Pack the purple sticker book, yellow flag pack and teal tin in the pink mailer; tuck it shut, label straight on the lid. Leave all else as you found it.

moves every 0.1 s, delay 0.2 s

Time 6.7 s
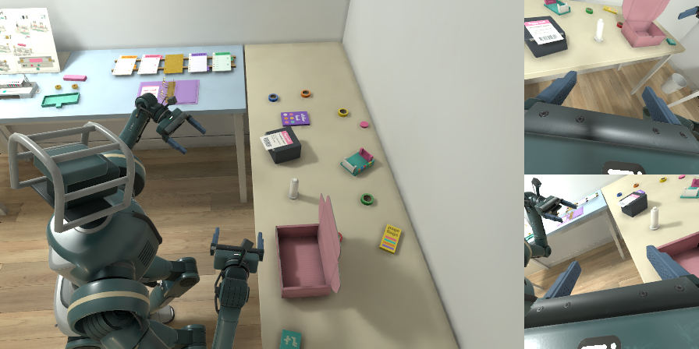C551 R482727378501535594599514493110e459765282 L439733475577546456453496412110e355769486

hold
R498494492
R496486479
R493478466
R492474460
R492475463
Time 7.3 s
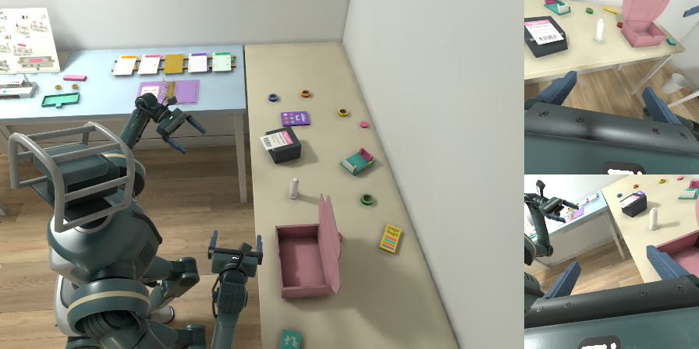C551 R480723372502535594599514493110e459764280 L439733475577546456453496412110e355769486

R494478469
R496486481
R498494491
hold
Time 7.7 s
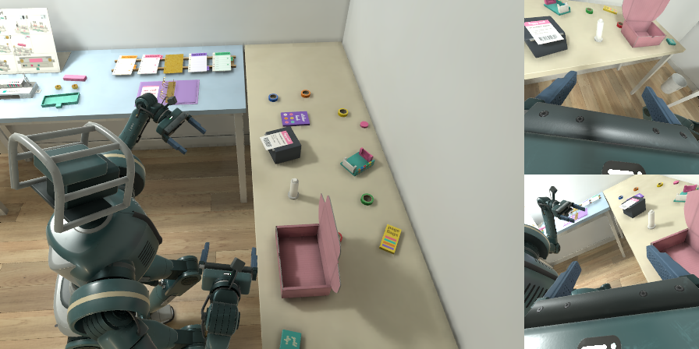C551 R477713358502535594599513493110e456758271 L439733475577546456453496412110e355769486

hold
hold
B504500500
B516501500
B532502501
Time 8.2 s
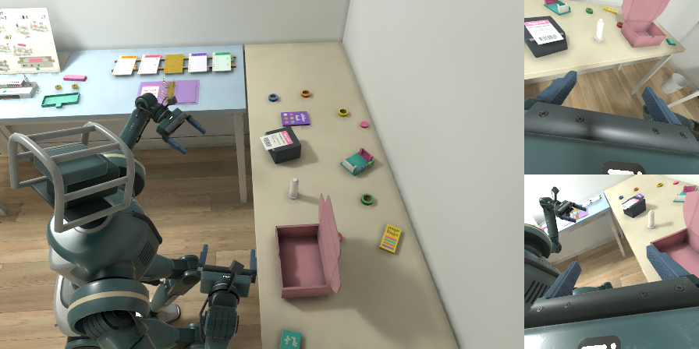C551 R477712357501535594599513494110e456757270 L439733475577546456453496412110e355769486

B546503501
B555504501
B560504501
B560504502
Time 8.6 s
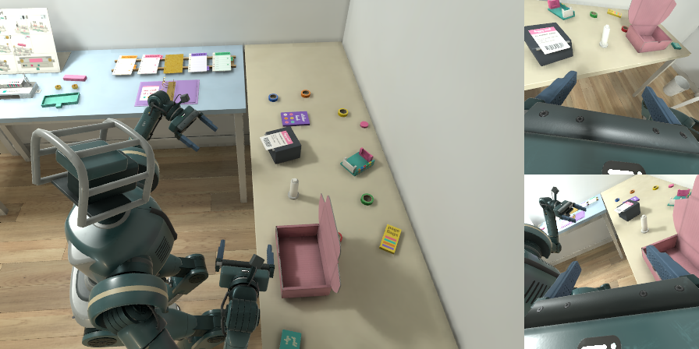C551 R490712361501535594599513494110e466757274 L452733479578546457453496412110e365769489

B554503502
B544503501
B528502500
B513501500
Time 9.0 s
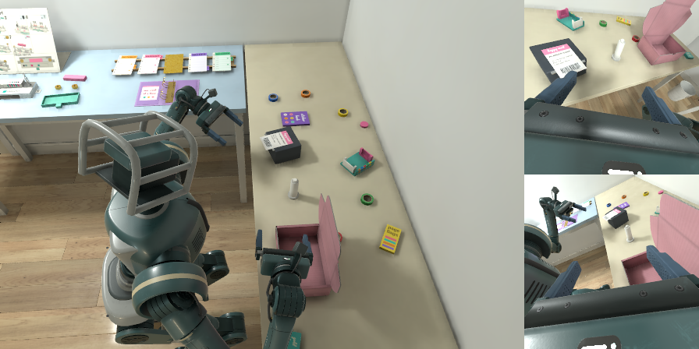C551 R514713368501535594599514494110e490757281 L475733486578546457453496412110e388769495

hold
hold
hold
hold
